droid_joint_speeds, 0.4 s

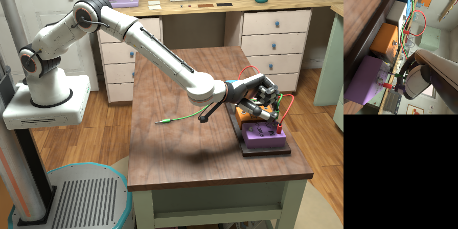R joints 30 50 74 -65 -47 -3, 883 -315 975, 81 -42 -40, 48 88 4, 0, tips 26 51 154, 26 80 157, 9 65 88, -14 62 79, -32 60 72. Torso joints 495. Camera 492 -1195 1605, 3 82 -57, 100 -6 -3

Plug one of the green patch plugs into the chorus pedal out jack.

[0.00, 0.07, -0.01, 0.07, -0.02, -0.09, 1.00, 0.000, 0.000, 0.000, 0.000, 0.000, 0.000, 0.000, 0.000, 0.000, 0.000, 0.000, 0.000, 0.000, 0.000, 0.000, 0.000]
